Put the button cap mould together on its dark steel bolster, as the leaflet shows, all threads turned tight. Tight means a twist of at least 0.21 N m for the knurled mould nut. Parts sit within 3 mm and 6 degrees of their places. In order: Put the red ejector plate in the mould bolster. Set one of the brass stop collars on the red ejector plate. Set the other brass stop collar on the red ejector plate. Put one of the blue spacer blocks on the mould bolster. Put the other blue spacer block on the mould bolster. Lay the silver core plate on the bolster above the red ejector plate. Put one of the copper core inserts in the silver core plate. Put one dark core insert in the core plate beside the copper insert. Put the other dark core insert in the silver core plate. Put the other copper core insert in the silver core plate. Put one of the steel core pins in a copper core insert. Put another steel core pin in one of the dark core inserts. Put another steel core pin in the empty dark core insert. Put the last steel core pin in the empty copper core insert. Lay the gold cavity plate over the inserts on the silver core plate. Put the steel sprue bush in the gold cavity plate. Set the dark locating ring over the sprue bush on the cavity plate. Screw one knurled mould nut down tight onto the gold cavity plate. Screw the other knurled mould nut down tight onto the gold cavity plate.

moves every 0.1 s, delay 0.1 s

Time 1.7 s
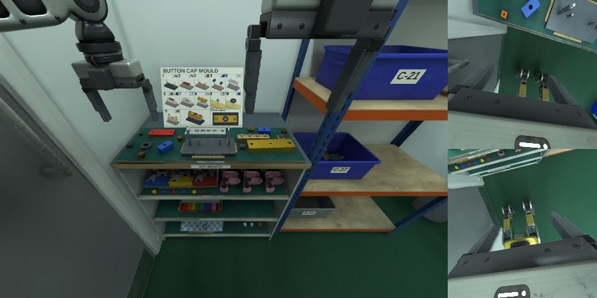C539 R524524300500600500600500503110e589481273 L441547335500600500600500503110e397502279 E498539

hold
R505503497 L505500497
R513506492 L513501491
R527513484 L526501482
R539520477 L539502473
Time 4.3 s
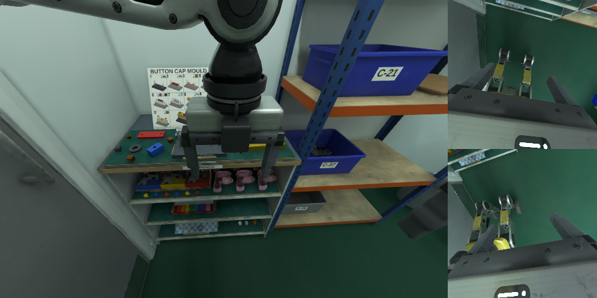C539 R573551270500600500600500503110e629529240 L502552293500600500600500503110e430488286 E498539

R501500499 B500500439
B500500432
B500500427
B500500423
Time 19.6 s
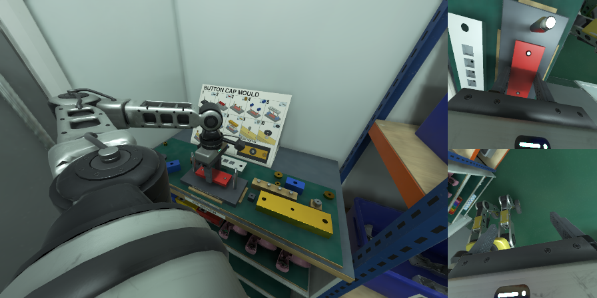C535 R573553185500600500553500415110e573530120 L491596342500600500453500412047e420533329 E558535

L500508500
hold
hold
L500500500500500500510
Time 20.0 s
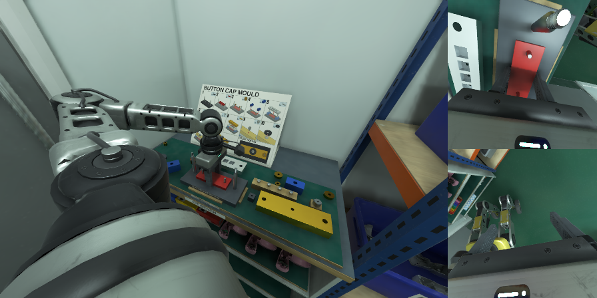C535 R573553185500600500553500415110e573530120 L491599342500600500453500412048e421533330 E558535

hold
hold
hold
L500498500
L500487500
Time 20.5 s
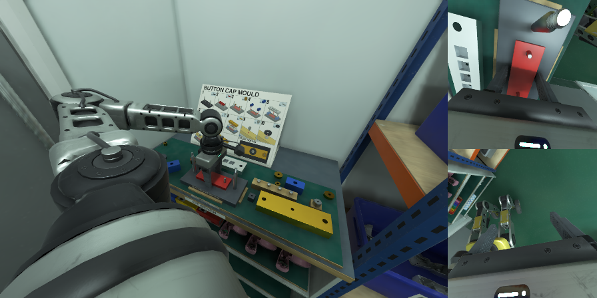C535 R573553185500600500553500415110e573530120 L491599342500600500453500412058e421533330 E558535

L501473500
L505455500
L513444499
L532453498
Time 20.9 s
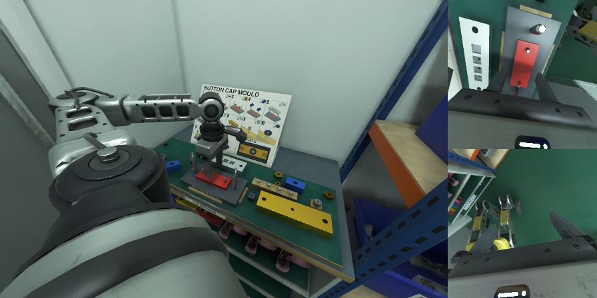C535 R573553185500600500553500415110e573530120 L492585342500600500453500412058e421533329 E558535

L552469498500500500467
L565486498e566499538
Re499500499 L569499498e569496532
L567514497
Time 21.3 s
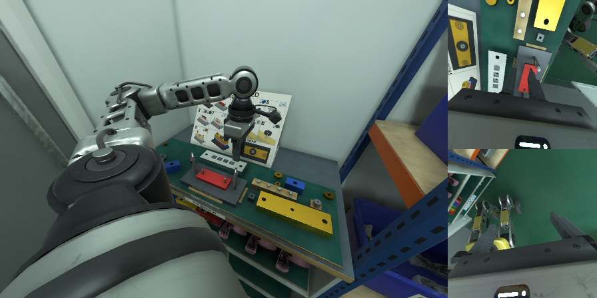C535 R573553185500600500553500415110e573531120 L515574341500600500453500412025e440534343 E558535

L564526498
L558538498
L550543498
L532537499
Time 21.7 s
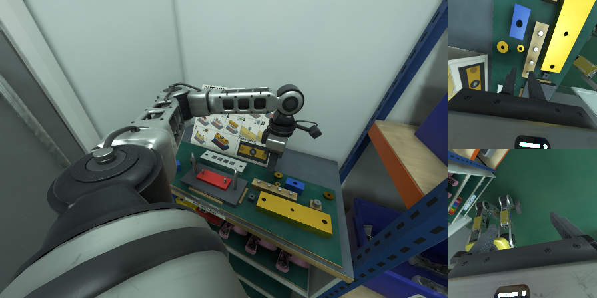C535 R573553185500600500553500415110e573531120 L541586339499600500453499412025e467535350 E558535

L516526500
L505513501
hold
L500501500
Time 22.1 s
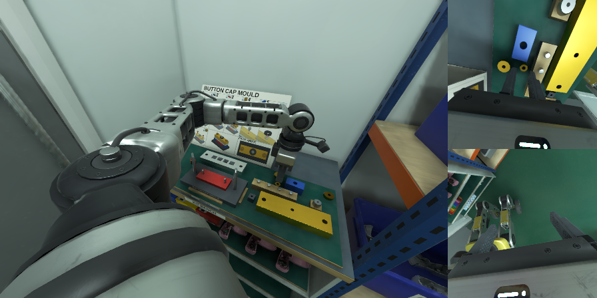C535 R573553185500600500553500415110e573531120 L548595339500600500453500412025e476539350 E558535

hold
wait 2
L499499500500492500500
L499498500500483500500e501497500
L500497500500470500500
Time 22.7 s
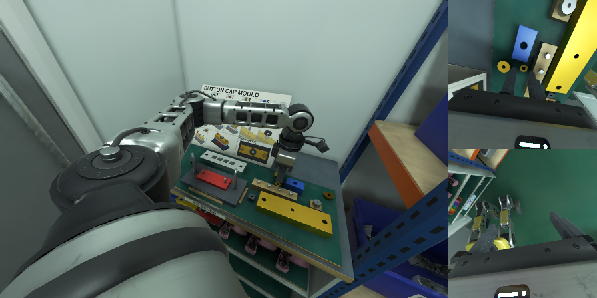C535 R573553185500600500553500415110e573531120 L548595339500600500457500410025e476539350 E558535

L500497499500459500500
L500497499500454500500
L500497499500453500500e501498500
L500498499500452500500
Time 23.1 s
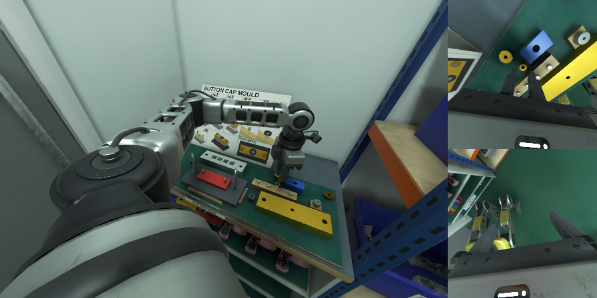C535 R573553185500600500553500415110e573531120 L547594339500600500510500400025e476539350 E558535

L500499499500452500500
L499500500500452500500
L499501500500453500500e500500500
L500500499500457500500
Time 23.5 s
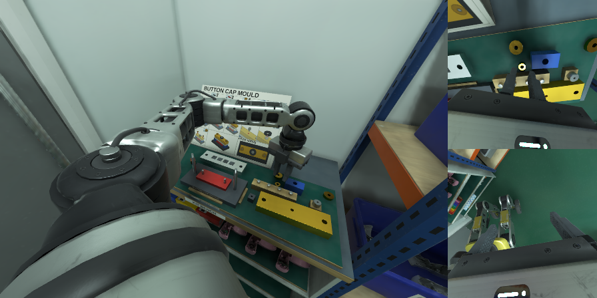C535 R573553185500600500553500415110e573531120 L547593339500600500572500431025e476539350 E558535

L500500499500465499500
L500501500500479500500
L499504500500490500500
L500512500
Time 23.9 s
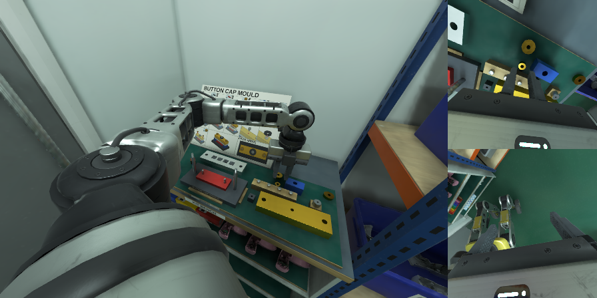C535 R573553185500600500553500415110e573531120 L547594339500600500597500475025e476539350 E558535

L500520500
L500520500
L499516500
L499520500
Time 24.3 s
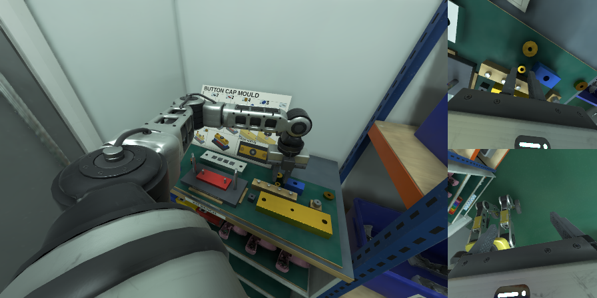C535 R573553185500600500553500415110e574531121 L548598339501600500597499478024e476541350 E558535

L499522500
hold
L499522500500500504477
hold
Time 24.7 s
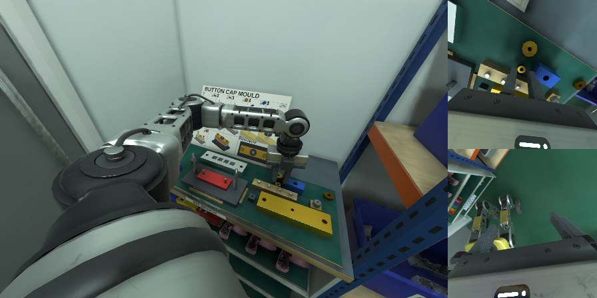C535 R573554185500600500553500415110e574531121 L548598339504600500597497478023e475542351 E558535

hold
hold
hold
hold
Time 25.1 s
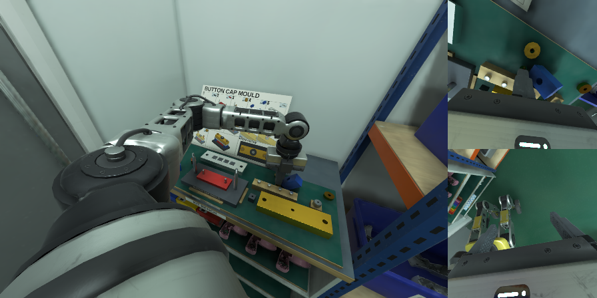C535 R573553185500600500553500415110e573531120 L547602339500600500597500478000e476542350 E558535

L500505500500501500500
hold
hold
L500503500
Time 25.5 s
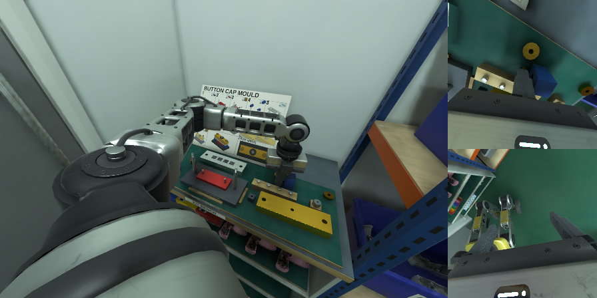C535 R573553185500600500553500415110e573531120 L547602339500600500597500477000e476543350 E558535

L500501500500500500532e501497500
L500500500e501497500
L500497500e501498500
L500485499e498493501
L500473500
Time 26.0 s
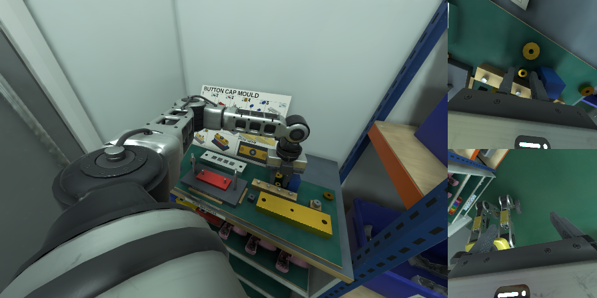C535 R573554185500600500553500415110e573531120 L547602339500600500597500477032e476542350 E558535

L500479500
hold
L500500500
hold
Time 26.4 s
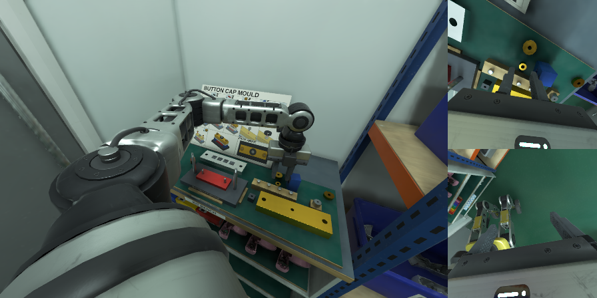C535 R573553185500600500553500415110e573531120 L547594338500600500597500477032e476539350 E558535

L500500500500501500500
L500496500500509500500
L500491500500519500500
L500493500500533500500
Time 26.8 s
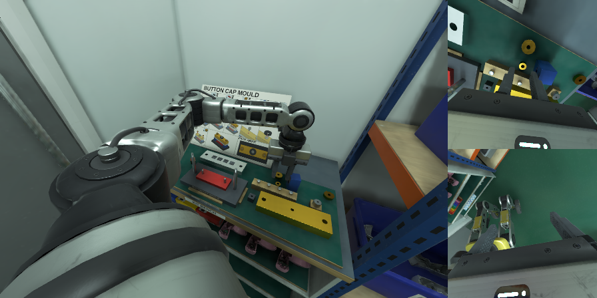C535 R573553185500600500553500415110e573531120 L547593338500600500595500468032e476538350 E558535

L500498500500545501475
L500501501500550501500
L501500501500551500500
L501500500500552500500e501498500
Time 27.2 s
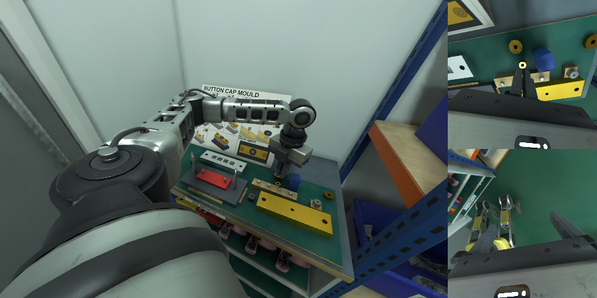C535 R573553185500600500553500415110e573531120 L547592339500600500556500417004e476538350 E558535

L500500500500552500500
L500500500500551500500
L500501501500549500500
L501505501500538500500
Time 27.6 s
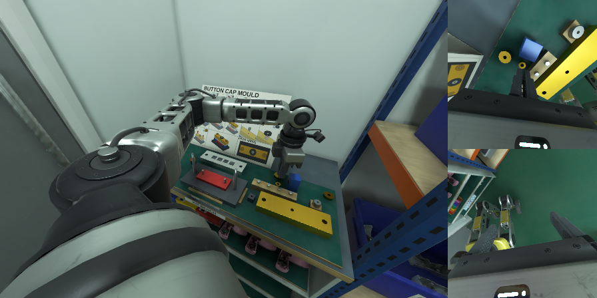C535 R573553185500600500553500415110e573531120 L547592339500600500483500401004e476538350 E558535

L501509500500525500500
L500507499500513500500e501499500
hold
hold
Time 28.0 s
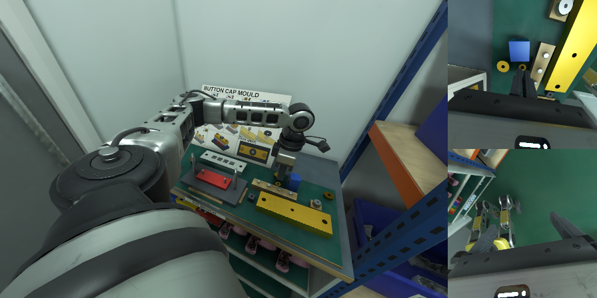C535 R573553185500600500553500415110e573531120 L548594339500600500452500412004e476539350 E558535

hold
L500506500
L500512500
L500515500
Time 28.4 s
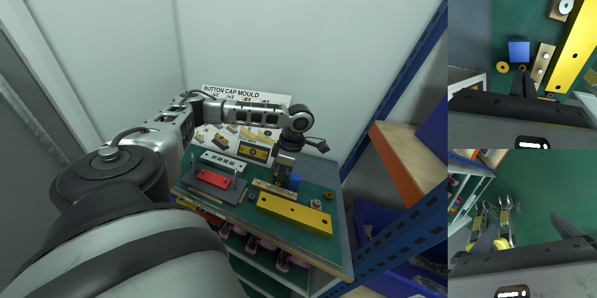C535 R573553185500600500553500415110e573531120 L548596339500600500453500412004e476539350 E558535

L500515500
L500514500
L500510500
L500505500
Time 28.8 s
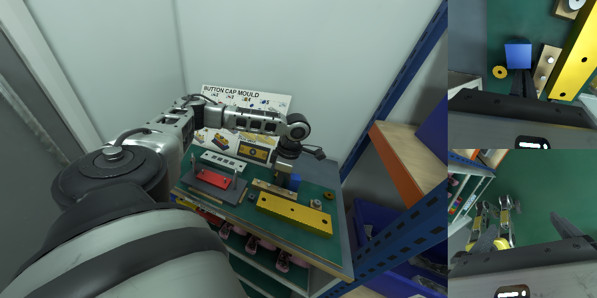C535 R573553185500600500553500415110e573531120 L548602339500600500453500412004e476541350 E558535

L500503500
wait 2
L494503503
L489503506
L490503506
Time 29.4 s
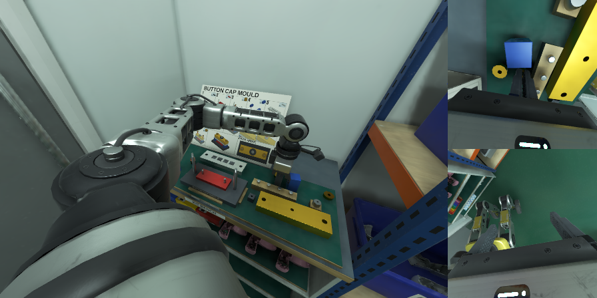C535 R573553185500600500553500415110e573531120 L546602339501600500453500412004e476541350 E558535

L495502503
L498499501
L498495501
hold
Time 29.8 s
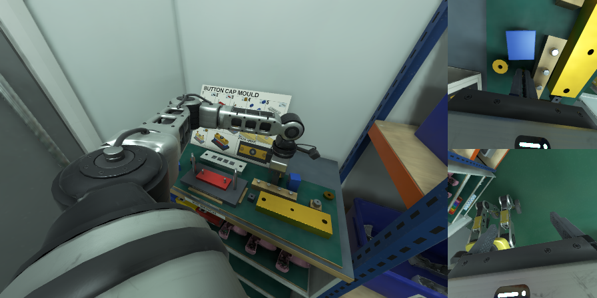C535 R573553185500600500553500415110e573531120 L545602340500600500453500412004e473541350 E558535

L500497500
hold
hold
L500490500
L500481500500498500500
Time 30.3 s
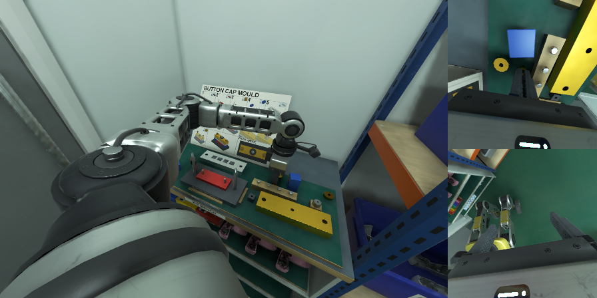C535 R573553185500600500553500415110e573531120 L544600340500600500453500412004e473541350 E558535

L500482500500490500500
L500488500500481500500
L500494500500469501500e502497500
L500499500500459500528e502497500
